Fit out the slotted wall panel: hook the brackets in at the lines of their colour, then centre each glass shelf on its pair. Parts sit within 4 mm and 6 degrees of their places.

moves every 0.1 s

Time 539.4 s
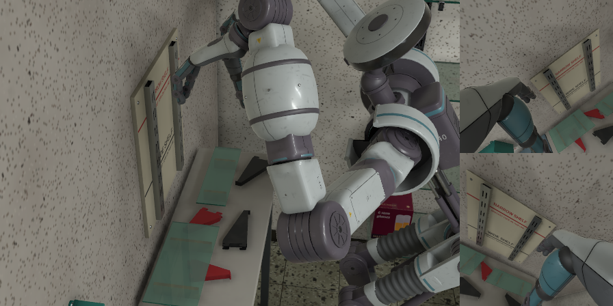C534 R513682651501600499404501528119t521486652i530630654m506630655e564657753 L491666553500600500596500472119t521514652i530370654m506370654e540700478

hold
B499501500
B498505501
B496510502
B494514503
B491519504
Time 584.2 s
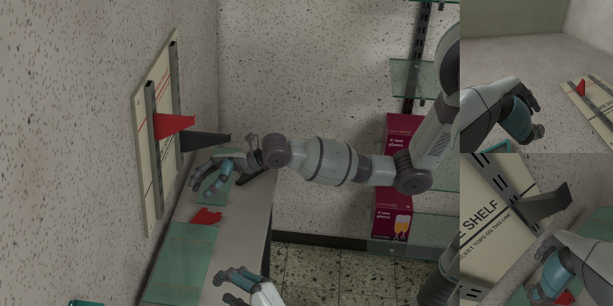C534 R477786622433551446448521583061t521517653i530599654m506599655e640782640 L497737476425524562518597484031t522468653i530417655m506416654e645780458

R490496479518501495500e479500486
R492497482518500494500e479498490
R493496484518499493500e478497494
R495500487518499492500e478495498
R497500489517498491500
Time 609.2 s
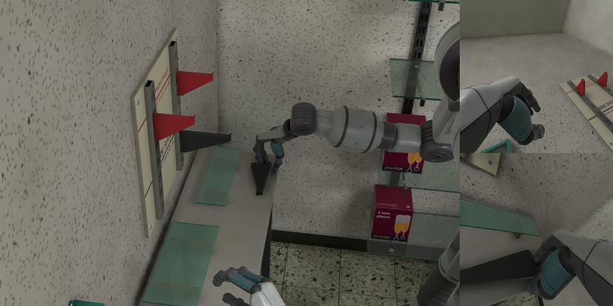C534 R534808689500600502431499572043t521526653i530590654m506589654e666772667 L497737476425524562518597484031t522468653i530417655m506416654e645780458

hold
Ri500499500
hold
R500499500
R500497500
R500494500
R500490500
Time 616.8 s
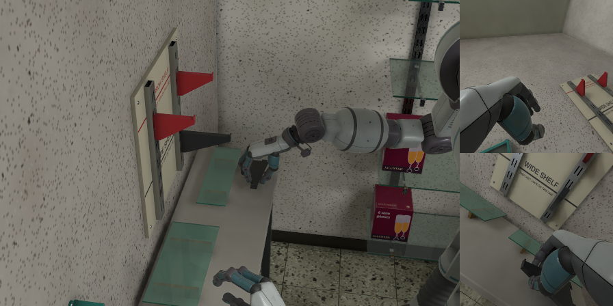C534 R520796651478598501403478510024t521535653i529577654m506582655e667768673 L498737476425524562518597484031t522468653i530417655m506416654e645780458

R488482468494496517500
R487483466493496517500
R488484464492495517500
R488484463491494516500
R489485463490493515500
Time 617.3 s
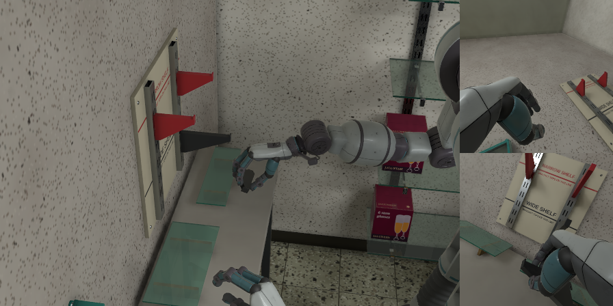C534 R512787631451586484413452507024t521535653i529577654m506582655e671774663 L498737476425524562518597484031t522468653i530417655m506416654e645780458

R490486464490493515500
R490486465490492515500t502527491m501489496
R491486466489492514500
R491485468489491513500
R491485468489490513500
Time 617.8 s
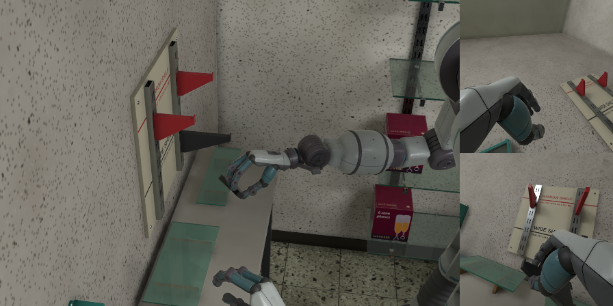C534 R506778612436567462426433506024t521535653i529577654m506582655e669775662 L498737476425524562518597484031t522468653i530417655m506416654e645780458

R491485470489490513500
R492485472489489513500
R492484474490488512500
R492484477490488512500
R492484479490488511500
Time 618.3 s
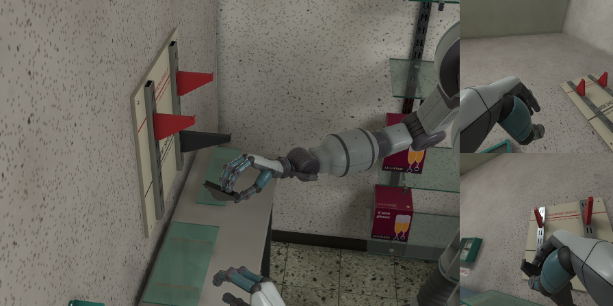C534 R502769597433542439442419508024t521535653i529577654m506582655e656766676 L497737476425524562518597484031t522468653i530417655m506416654e645780458

R492484481490487511500
R491483483491486511500
R491484486492486510500
R490484489492486510500
R489484490493485510500
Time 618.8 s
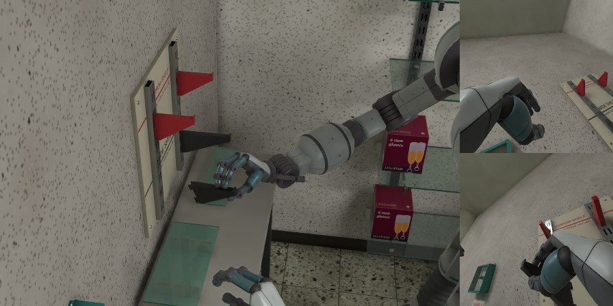C534 R497760589444519419456410510024t521535653i529577654m506582655e633755686 L497737476425524562518597484031t522468653i530417655m506416654e645780458

R488484492494485511500
R487485495494485511500
R486488497495485510500
R486489498496485510500
R486491499497487509500
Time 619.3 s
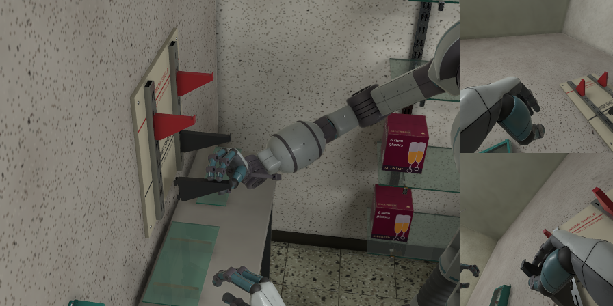C534 R491752587466501406472404509024t521535653i529577654m506582654e611748683 L497737476425524562518597484031t522468653i530417655m506416654e645780458

R487494501498489507500
R488496502499492506500
R489497501500495504500
R493500500500497502500
R497499500500499501500
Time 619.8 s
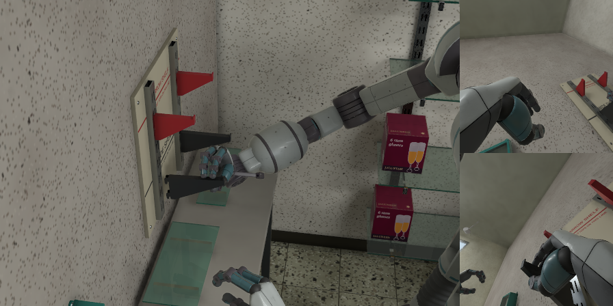C534 R487750587477498403478403508024t521535653i529577654m506582654e599745677 L497737476425524562518597484031t522468653i530417655m506416654e645780458

hold
hold
hold
hold
R497502501501501503500
R494504502502501505500
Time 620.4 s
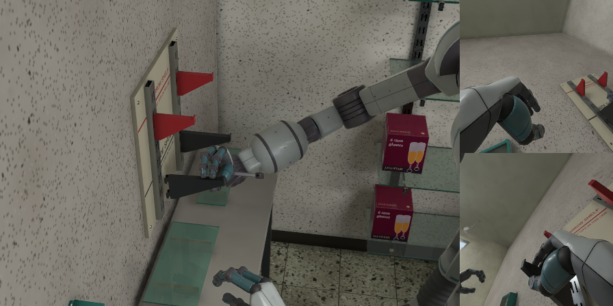C534 R486751587476498403480402507024t521535653i529577654m506582654e598745676 L497737476425524562518597484031t522468653i530417655m506416654e645780458

R493503501501501504500
R493501501501500502500
R492500501
R492499502
hold
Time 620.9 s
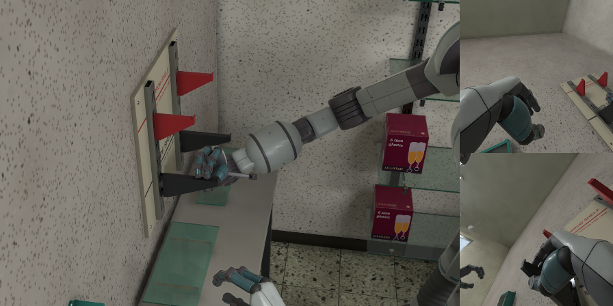C534 R482751588476499403484402506024t522535653i529577654m506582654e594744674 L497737476425524562518597484031t522468653i530417655m506416654e645780458

R498500500
hold
R500500500
R500500500t501527491
R497500501
R494499501
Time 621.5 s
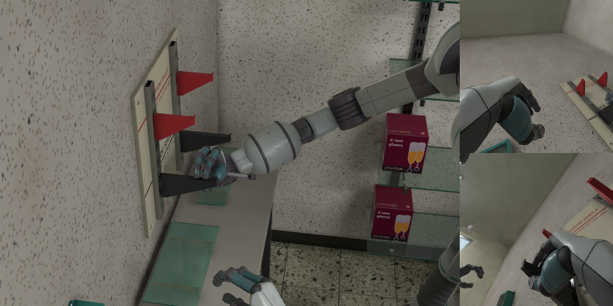C534 R481751588475499403483402506024t521535653i529577654m506582654e594744673 L497737476425524562518597484031t522468653i530417655m506416654e645780458

R495499500499500499500
R497500500
R499504501
R499507501
R499509500
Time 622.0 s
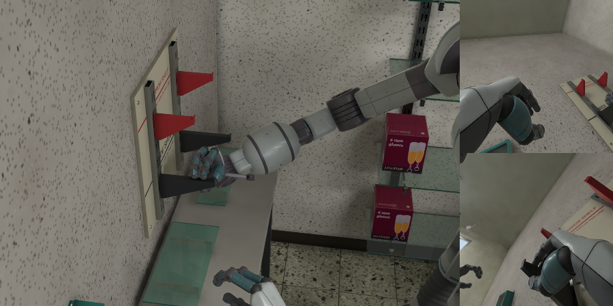C534 R480753588475498403483402507024t522535653i529577654m506582654e593745672 L498737476425524562518597484031t522468653i530417655m506416654e645780458

R499508500
R501505500
R503502500
R503501500
hold
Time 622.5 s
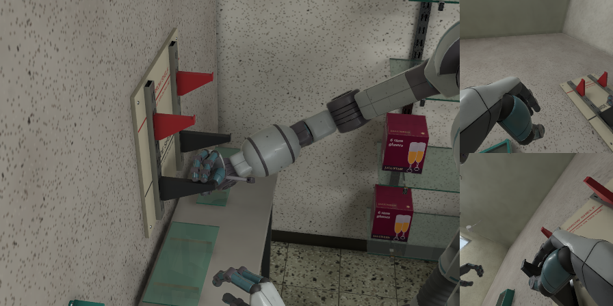C534 R481754588475498403483402507024t521535653i529577654m506582655e593746671 L497737476425524562518597484031t522468653i530417655m506416654e645780458

hold
hold
R502497500501500501500
R502494500
R503491500
R503490499
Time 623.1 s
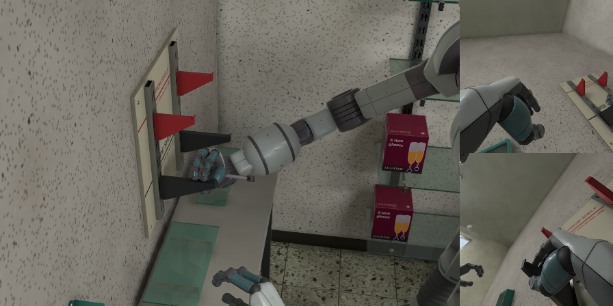C534 R481753588475499403483402506024t521535653i529577654m506582654e594745672 L497737476425524562518597484031t522468653i530417655m506416654e645780458

hold
R501497500
hold
hold
R498499500
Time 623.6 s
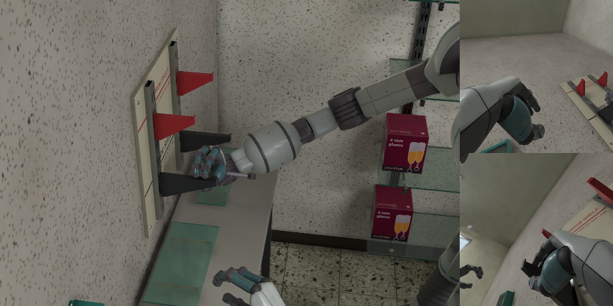C534 R481751588475499403483402506024t521535653i529577654m506582654e594744673 L497737476425524562518597484031t522468653i530417655m506416654e645780458

R496499501500499498500
hold
R498500500500500499500
R499504500
R499507500499500499500
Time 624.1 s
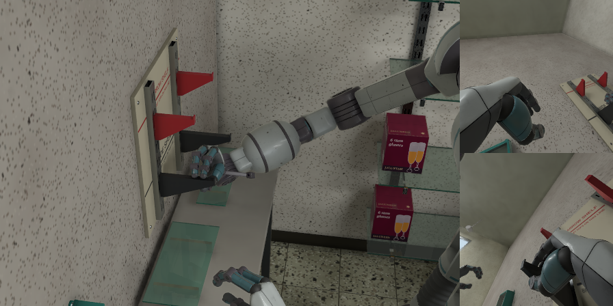C534 R480751588476499403481402506024t521535653i529577654m506582655e593744673 L498737476425524562518597484031t522468653i530417655m506416654e645780458

R500509500
R501508500
R503504500
R504501499501500501500
R504500500t502526492m500489495
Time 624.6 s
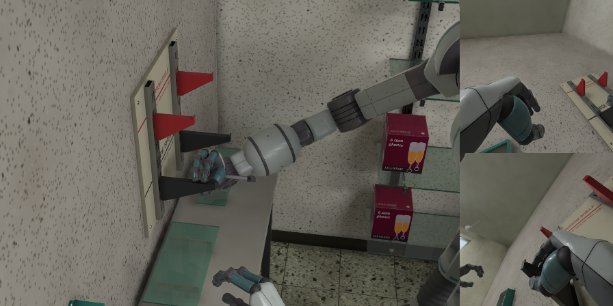C534 R481754588476499403481402506024t520535653i529577654m506582655e594745672 L497737476425524562518597484031t522468653i530417655m506416654e645780458

hold
hold
R503500499
R503499499
R503496499
R504493500t504527492
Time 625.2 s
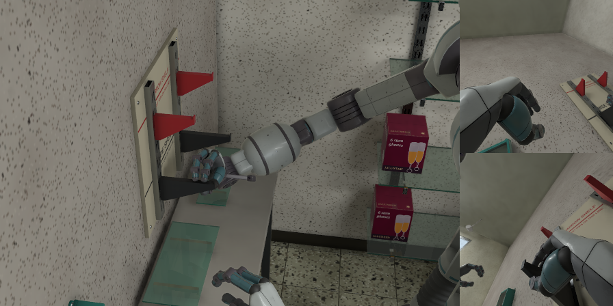C534 R481754588476499403481402506024t520535653i529577654m506582654e594745672 L497737476425524562518597484031t522468653i530417655m506416654e645780458

R504491500500500501500
R504490499
R504492499
hold
hold
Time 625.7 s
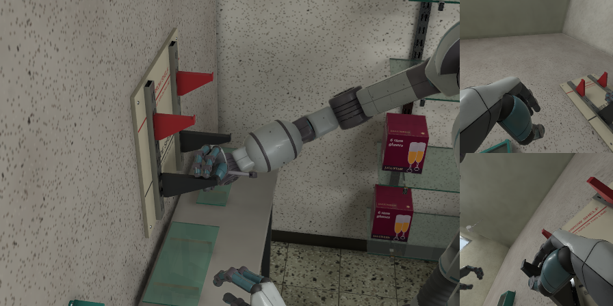C534 R482750588476499403481402506024t521534653i529576654m506581654e595744674 L498737476425524562518597484031t522468653i530417655m506416654e645780458

hold
hold
hold
R497500500
R493501501
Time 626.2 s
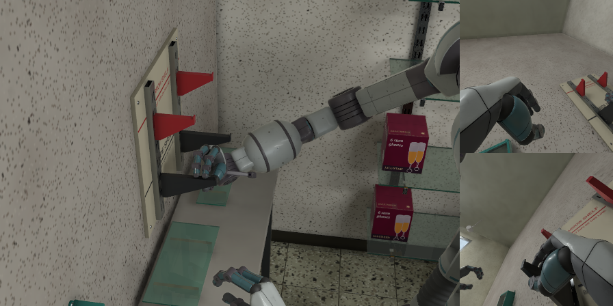C534 R481751588476499403482402506024t521534653i529576654m506581654e594744674 L498737476425524562518597484031t522468653i530417655m506416654e645780458

hold
R497501500500500499500
R498503501
R499507501
R499509500
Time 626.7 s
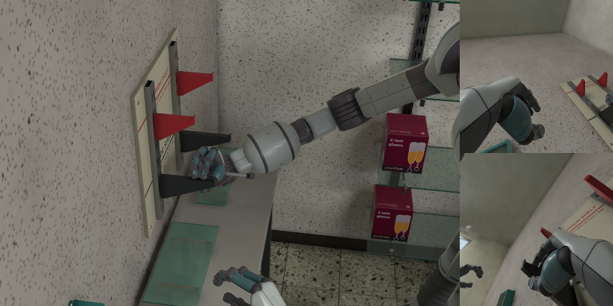C534 R480753589476499403481402506024t521534653i529576654m506581654e593744672 L498737476425524562518597484031t522468653i530417655m506416654e645780458

R500508499
R502504499
R504501500
hold
hold
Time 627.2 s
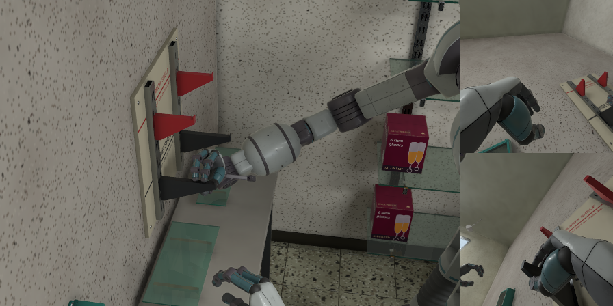C534 R481754589476499403481402506024t520535653i529576654m506582654e594745672 L497737476425524562518597484031t522468653i530417655m506416654e645780458

hold
R501500499500500501500t502521494i501487495m500492497
R500500499t501507498i500496498m500497499
Rt500499500i499500500m500501500
Ri499500500
Ri500501500m500501500
R501500501t500499500m500501500
